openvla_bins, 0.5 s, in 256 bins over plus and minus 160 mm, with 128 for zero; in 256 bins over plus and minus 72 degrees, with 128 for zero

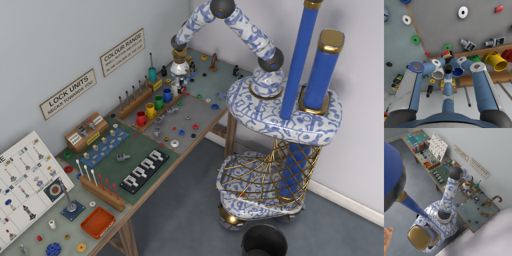R -58 -220 1924, 1 69 72, -97 18 -17, 12, tips 0 -15 146, 12 7 145, -11 7 145. Base. Camera 1376, 0 -69 -72

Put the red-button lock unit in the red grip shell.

56 165 87 128 127 127 0 128 128 128 128 127 128 127 127 127 128 128 128
